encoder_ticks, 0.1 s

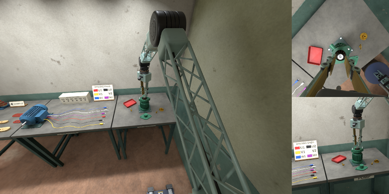R joints -8 47 78 0 55 59, 940 120 219, 0 0 -100, -78 -62 0, 38. Torso joints 157. Camera 67 200 803, 81 -9 -58, -11 -99 0
1962,2586,2935,2046,2670,2720,38,157

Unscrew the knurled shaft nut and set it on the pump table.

1962,2595,2942,2046,2655,2720,38,157
